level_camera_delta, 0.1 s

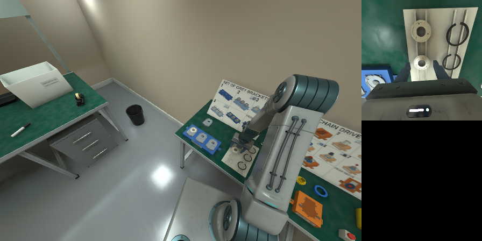R 372 735 379, -1 100 0, 80 1 -60, 60. Base. Camera 768, 0 76 65, 100 0 0

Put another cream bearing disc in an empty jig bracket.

R500508500500498500500 B500500500
